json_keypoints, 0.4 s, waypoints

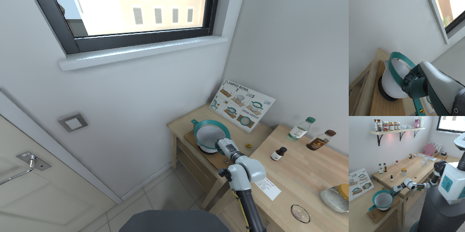R 447 -249 150, 49 1 -87, 84 28 47, 1, tips 14 37 124, 20 54 125, 4 53 125, -12 52 121, -28 50 108. Base. Head 0 41. Camera 75 -5 719, 75 0 -66, 0 -100 0
{"arm": {"points": [388.5, -249.6, 254.8, 438.0, -251.6, 145.0, 455.7, -245.8, 154.9], "thumb": [14.0, 37.4, 124.3], "index": [19.7, 53.9, 125.0], "middle": [4.0, 53.0, 124.9], "ring": [-12.1, 52.0, 121.0], "little": [-27.8, 50.2, 108.3]}, "base": [0.0, 0.0, 0.000], "head": [-0.001, 0.719]}

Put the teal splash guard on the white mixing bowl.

{"arm": {"points": [391.0, -248.4, 248.5, 439.0, -250.9, 138.1, 456.0, -245.6, 147.2], "thumb": [19.1, 74.3, 104.4], "index": [19.6, 29.9, 112.0], "middle": [4.7, 46.4, 121.3], "ring": [-10.9, 45.9, 117.9], "little": [-28.0, 50.3, 108.3]}, "base": [0.1, 0.0, 0.000]}
